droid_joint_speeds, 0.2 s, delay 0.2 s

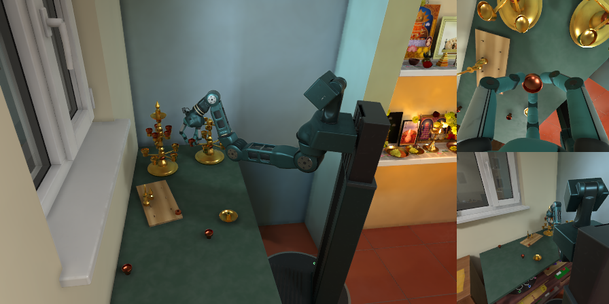R joints 18 72 85 27 -113 160, 626 -122 246, 14 -2 -99, -92 -36 -12, 30, tips 0 -23 152, 20 12 152, -20 11 152. Torso joints 440. Base. Camera 183 1200 1019, 17 -84 -51, -98 -21 3

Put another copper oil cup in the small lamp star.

[0.39, 0.25, -0.46, -0.02, 0.16, -0.12, 0.90, 0.000, 0.000, 0.000, 0.000, 0.000, 0.000, 0.000, 0.000, 0.000, 0.000, 0.000, 0.000, 0.00]
